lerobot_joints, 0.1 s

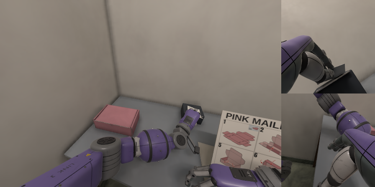R joints 8 77 8 137 109 -56 -29, 283 -168 103, -26 26 -93, 41 90 14, 96, tips 15 -12 123, 21 101 126, 4 107 125, -13 107 122. L joints 84 -3 -85 62 -66 -37 120, 629 -242 100, 72 -50 -48, -39 27 -88, 0, tips 15 -43 123, 21 -53 125, 4 -54 125, -12 -50 121. Torso joints 372. Base. Head 9 31. Camera 192 14 494, 84 13 -52, 15 -99 0
{"right_j1.pos": 8.1, "right_j2.pos": 77.1, "right_j3.pos": 7.6, "right_j4.pos": 137.1, "right_j5.pos": 109.1, "right_j6.pos": -55.6, "right_j7.pos": -28.9, "right_grip.pos": 100, "right_thumb_x.pos": 15.1, "right_thumb_y.pos": -12.0, "right_thumb_z.pos": 123.0, "right_index_x.pos": 21.1, "right_index_y.pos": 101.2, "right_index_z.pos": 125.6, "right_middle_x.pos": 3.7, "right_middle_y.pos": 106.7, "right_middle_z.pos": 125.4, "right_ring_x.pos": -12.8, "right_ring_y.pos": 106.8, "right_ring_z.pos": 121.9, "left_j1.pos": 83.8, "left_j2.pos": -3.4, "left_j3.pos": -84.8, "left_j4.pos": 62.0, "left_j5.pos": -65.8, "left_j6.pos": -37.5, "left_j7.pos": 120.1, "left_grip.pos": 0, "left_thumb_x.pos": 15.2, "left_thumb_y.pos": -42.7, "left_thumb_z.pos": 123.3, "left_index_x.pos": 21.1, "left_index_y.pos": -53.5, "left_index_z.pos": 124.9, "left_middle_x.pos": 4.1, "left_middle_y.pos": -53.9, "left_middle_z.pos": 125.0, "left_ring_x.pos": -11.9, "left_ring_y.pos": -49.7, "left_ring_z.pos": 121.2, "t1.pos": 371.9, "forward.pos": 0.0, "left.pos": 0.0, "turn_left.pos": 0.0, "pan.pos": 8.7, "tilt.pos": 31.4}

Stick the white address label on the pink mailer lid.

{"right_j1.pos": 8.1, "right_j2.pos": 77.1, "right_j3.pos": 7.5, "right_j4.pos": 137.1, "right_j5.pos": 109.0, "right_j6.pos": -55.6, "right_j7.pos": -28.9, "right_grip.pos": 100, "right_thumb_x.pos": 15.5, "right_thumb_y.pos": -11.9, "right_thumb_z.pos": 123.7, "right_index_x.pos": 21.2, "right_index_y.pos": 104.8, "right_index_z.pos": 124.7, "right_middle_x.pos": 3.7, "right_middle_y.pos": 106.8, "right_middle_z.pos": 124.9, "right_ring_x.pos": -12.8, "right_ring_y.pos": 106.8, "right_ring_z.pos": 122.0, "left_j1.pos": 85.7, "left_j2.pos": 0.0, "left_j3.pos": -84.1, "left_j4.pos": 70.1, "left_j5.pos": -57.8, "left_j6.pos": -38.5, "left_j7.pos": 112.1, "left_grip.pos": 0, "left_thumb_x.pos": 16.2, "left_thumb_y.pos": -53.1, "left_thumb_z.pos": 119.5, "left_index_x.pos": 20.5, "left_index_y.pos": -45.6, "left_index_z.pos": 121.8, "left_middle_x.pos": 4.1, "left_middle_y.pos": -50.4, "left_middle_z.pos": 123.3, "left_ring_x.pos": -12.3, "left_ring_y.pos": -49.8, "left_ring_z.pos": 121.2, "t1.pos": 372.4, "forward.pos": 0.1, "left.pos": -0.1, "turn_left.pos": 0.0, "pan.pos": 8.8, "tilt.pos": 31.4}
